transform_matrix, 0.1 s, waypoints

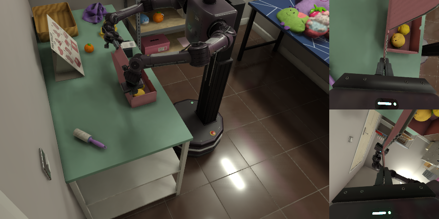R 570 -115 1071, -1 100 0, -84 -1 -54, 2. L 591 177 970, -4 -39 -92, -100 -4 6, 2. Base. Camera 878 1194 2015, -29 -60 -75, -92 40 4
right matrix: 0.537 -0.844 -0.009 0.570 0.006 -0.007 1.000 -0.115 -0.844 -0.537 0.001 1.071; gripper: 0.002
left matrix: 0.060 -0.997 -0.041 0.591 -0.920 -0.040 -0.391 0.177 0.388 0.061 -0.920 0.970; gripper: 0.002
base: 0.000 0.000 0.000

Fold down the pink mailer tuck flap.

right matrix: 0.699 -0.715 -0.018 0.561 0.010 -0.015 1.000 -0.115 -0.715 -0.699 -0.004 1.062; gripper: 0.000
left matrix: 0.066 -0.996 -0.051 0.591 -0.918 -0.041 -0.394 0.177 0.390 0.073 -0.918 0.970; gripper: 0.001
